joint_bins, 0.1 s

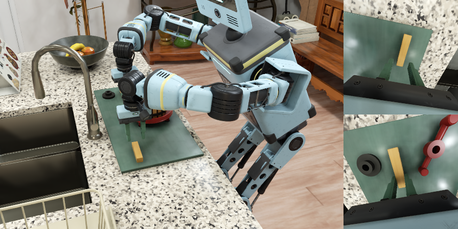R joints 138 35 -112 96 -75 79 -38, 536 -188 34, 1 -1 -100, -100 -8 -1, 21. L joints 133 33 -101 81 -77 90 -46, 586 207 74, 0 -1 -100, 100 -4 0, 40. Torso joints 388. Base. Camera 801 1272 814, -27 -81 -52, -95 31 0

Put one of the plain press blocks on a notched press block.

130 128 130 128 130 131 128 28 128 128 128 128 128 128 128 93 128 128 128 128
